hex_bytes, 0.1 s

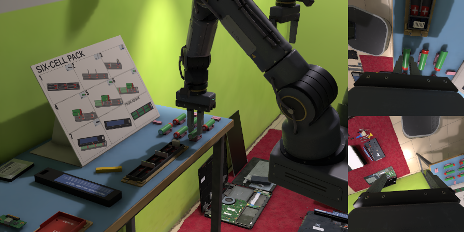R 357 392 1630, 0 100 0, -70 0 -72, 110. L 64 605 1401, 0 100 0, -88 1 48, 17. Base. Camera 637, 0 37 93, 100 0 0

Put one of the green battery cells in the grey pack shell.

7FF7FA8028008008000008A980E79B800800800FFF800800800
